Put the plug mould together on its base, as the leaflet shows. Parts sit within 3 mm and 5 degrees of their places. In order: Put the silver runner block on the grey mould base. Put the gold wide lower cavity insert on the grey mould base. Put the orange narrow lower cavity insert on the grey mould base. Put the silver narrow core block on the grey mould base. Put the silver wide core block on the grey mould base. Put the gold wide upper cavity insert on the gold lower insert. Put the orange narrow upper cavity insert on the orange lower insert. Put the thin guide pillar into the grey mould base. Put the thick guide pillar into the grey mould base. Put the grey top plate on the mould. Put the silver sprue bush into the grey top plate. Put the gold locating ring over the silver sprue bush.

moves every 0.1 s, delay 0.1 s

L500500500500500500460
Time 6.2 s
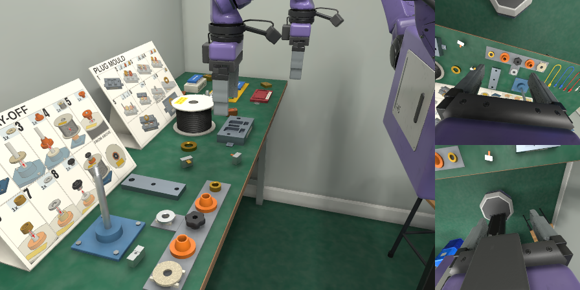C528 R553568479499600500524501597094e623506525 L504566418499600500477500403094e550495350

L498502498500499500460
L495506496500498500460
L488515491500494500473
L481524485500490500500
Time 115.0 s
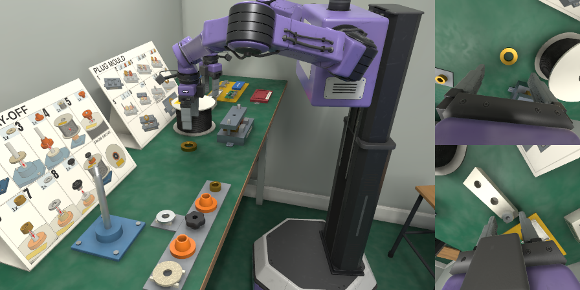C528 R492624595500600499433501575050e554542645 L476613500501600500511500599094e516530431

L487505501
hold
L499501500500499501500
hold
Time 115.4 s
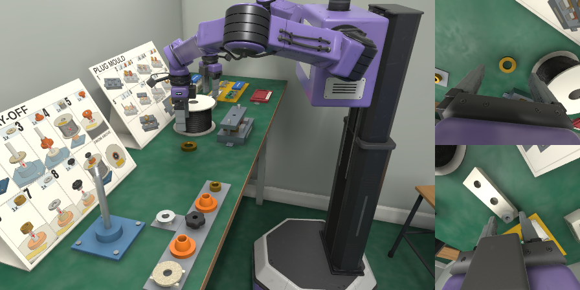C528 R492624595500600499433501575050e554542645 L471615500501600500502500600094e514531434

hold
hold
R500504500
R501508500 L500499500
R501511500
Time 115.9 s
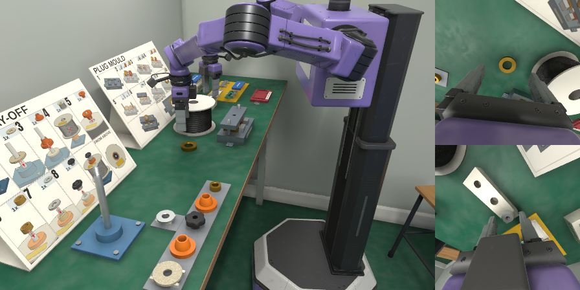C528 R492624595500600499433501575050e554542645 L471615500500600500501500600094e514531434

R501511500
R500508500
hold
hold
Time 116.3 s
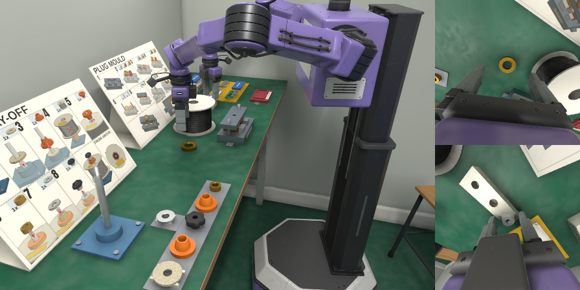C528 R492628595500600499433501575050e553543644 L471615500500600500501500600094e514531434

hold
R501500500501500500460
R500500500501500500460
R500500500500500500460
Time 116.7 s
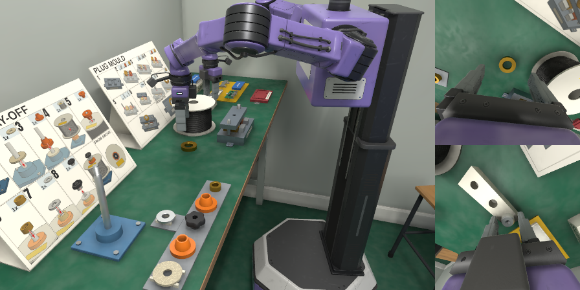C528 R492628595500600499433500575029e553543644 L471615500500600500501500600094e514531434

R500500500500500500490
R500498500500500500490
R501494500500500500490
R500487500
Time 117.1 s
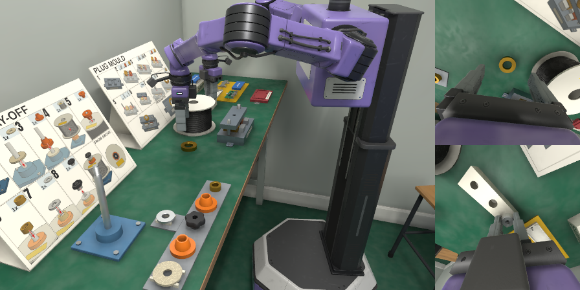C528 R492628595500600500433500575026e553543644 L471615500500600500501500600094e514531434

R501480499e506497503
R500475499e506496503
R500471499
R499473500
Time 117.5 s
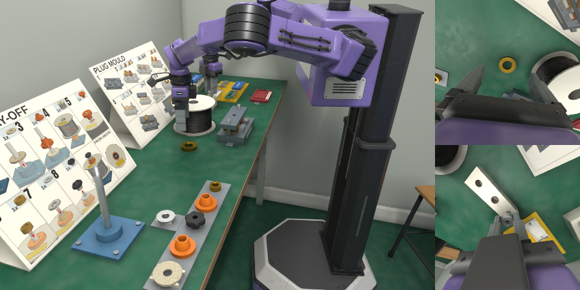C528 R492622595500600499433500575026e555542645 L471615500500600500501500600094e514531434

R499478500
R499486500
hold
hold
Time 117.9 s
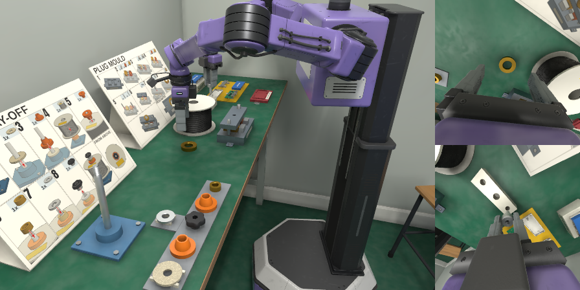C528 R492615595500600499433501575026e556540645 L471615500500600500501500600094e514531434

R500499500
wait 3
R502499494
R505498485
R510495470
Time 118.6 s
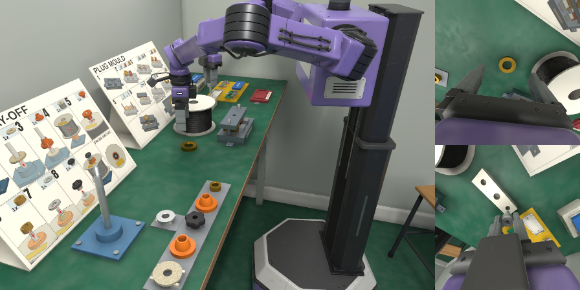C528 R492615594500600499433501575026e556540645 L471615500500600500501500600094e514531434

R515493456
R520490444e478488483
R522489437e473486478
R523489434e470484473
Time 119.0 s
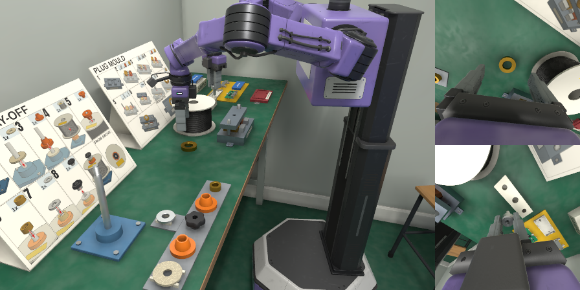C528 R497612580500600500434500575026e551536642 L471615500500600500501500600094e514531434

R524490434e467481467
R524492433e466481462
R523492433e466482457
R523492433e468482453
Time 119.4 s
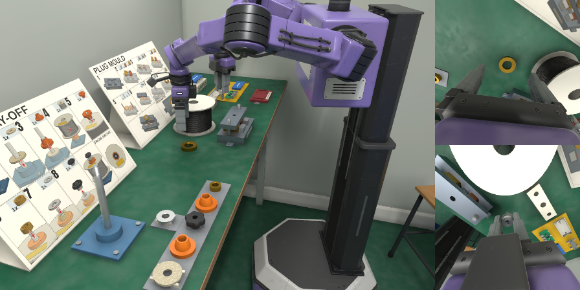C528 R504609557500600500434500575026e540530632 L471615500500600500501500600094e514531434

R523491435e471483451
R521493440e475486452
R518497448e480491456
R512504464e485498468
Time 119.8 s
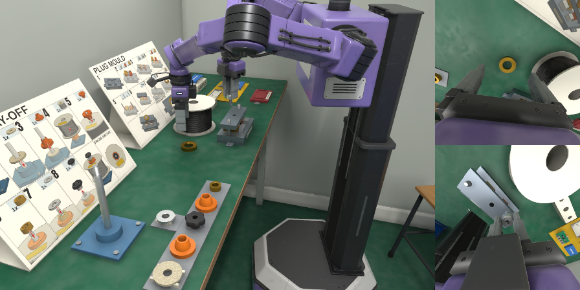C528 R511607536500600500433500575026e529524615 L471615500500600500501500600094e514531434

R507509479e490503480
R503508491e495504492
hold
hold
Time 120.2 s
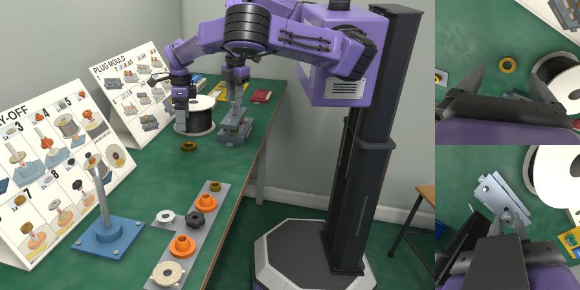C528 R514609529500600500433500575026e525524606 L471615500500600500501500600094e514531434

R500500500500500501500
hold
hold
hold
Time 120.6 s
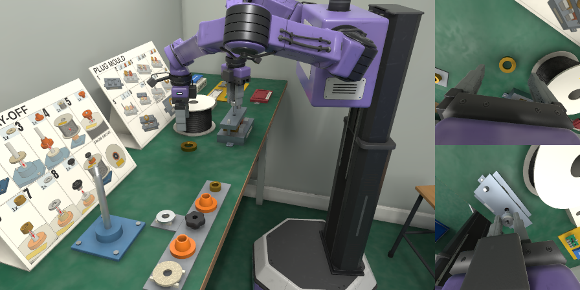C528 R514609528499600500434500575026e525524606 L471615500500600500501500600094e514531434

R499501499
R498503497
R498506497
R499508498
R499511499
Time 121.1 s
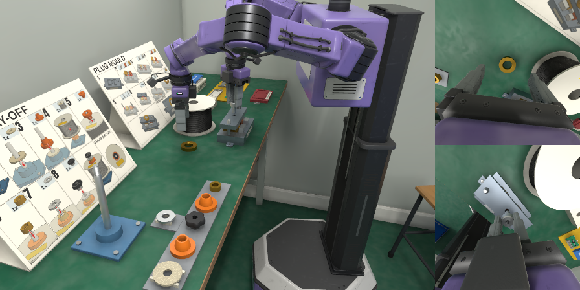C528 R513610528499600500433500575026e525525605 L471615500500600500501500600094e514531434

R500513499
R500516499
R500517499e495511497
R500515500
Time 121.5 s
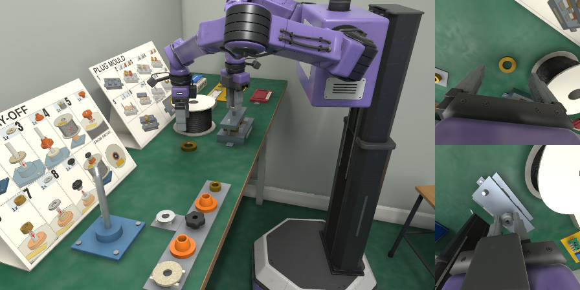C528 R513615528499600500433500575026e523527604 L471615500500600500501500600094e514531434

R500512500
hold
hold
hold
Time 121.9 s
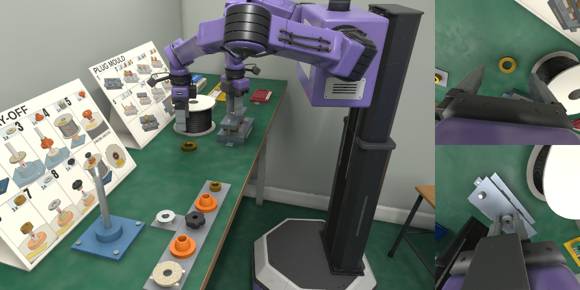C528 R513619528499600500433500575026e522529604 L471615500500600500501500600094e514531434

R500502500500500500515
R500502500500500500509
hold
R500500500
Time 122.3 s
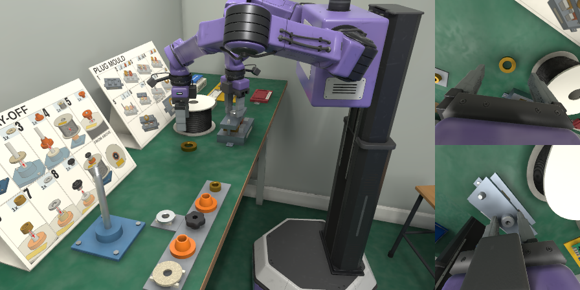C528 R513619528499600499434500575035e522530604 L471615500500600500501500600094e514531434

R500499500 L500500500500500500482
R500494501 L501504500
R500488502 L502510499
R500483509 L505521500
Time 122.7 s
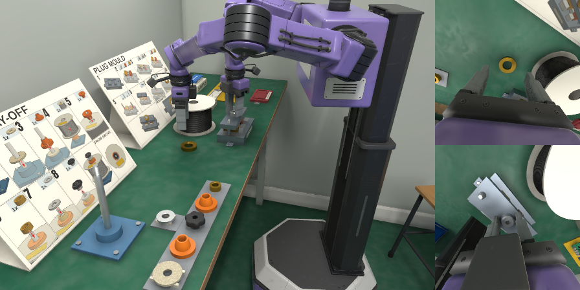C528 R513618528499600499433500575035e522529604 L471615500500600500501500600076e514531434

R500481518500500500540e511492521 L507530501
R499486535500500499540e517497536 L508537502
R498492550500500499540e524502549 L507537502
R496497561500500499520e531506556 L506531502
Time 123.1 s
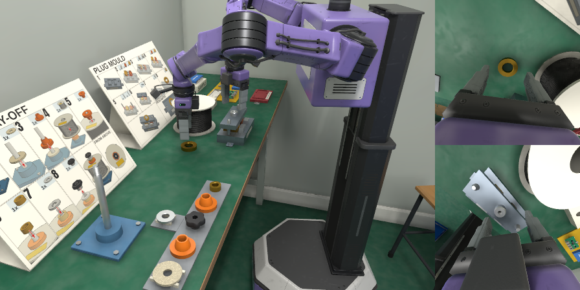C528 R513613535499600499433500575084e526527610 L473625500501600500501500600076e513534435

R495499566e537509557 L504522501
R496500567e543512556 L502512500
R497501567e547515552 L501505499
R498501564e548517546
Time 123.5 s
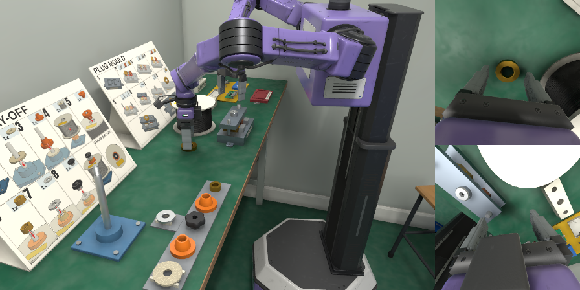C528 R512612557500600499433501575094e538529629 L474633501501600500501500600076e511538436

R497501558e546518538
R498504544
R499507529
R499506515
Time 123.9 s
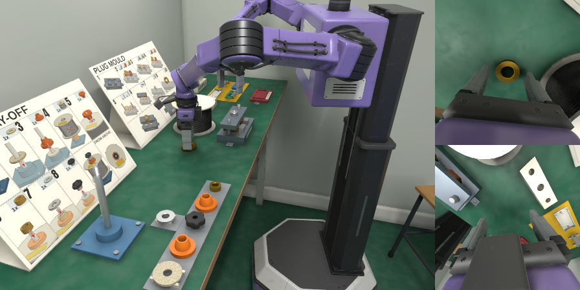C528 R511613575500600498433501575094e553535643 L474633501500600500501500600076e512539436

hold
hold
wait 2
L501504500
L501508500
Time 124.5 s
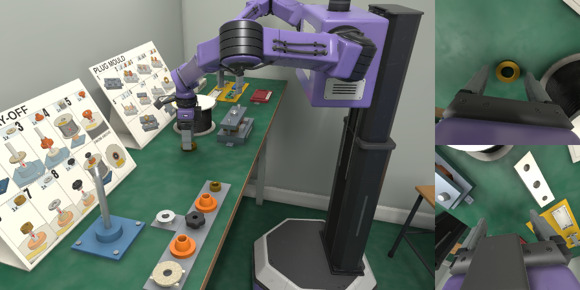C528 R511615577500600499433501575094e556537645 L474633501500600500501500600076e512539436

L501512500
L501512501
hold
L501504501
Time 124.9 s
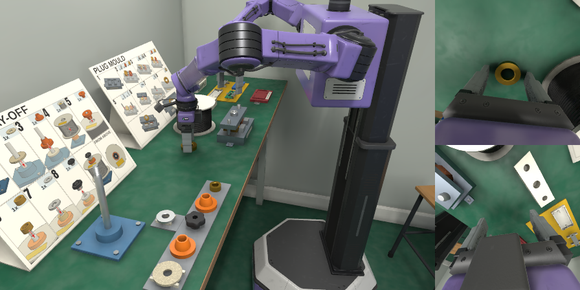C528 R511614577500600499433501575094e556537645 L474636501501600500501500600076e511540437

L500501500
hold
L500500500500500499460
L500500500500500499460
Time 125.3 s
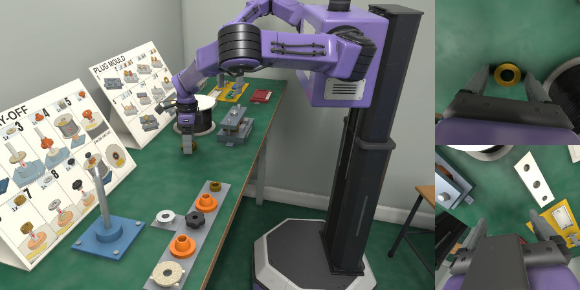C528 R511614577500600499433501575094e556537645 L474637501501600500501500600076e511541437

L500500500500500500460
L500500500500500500490
L501497500500500500490
L501492501500500500490
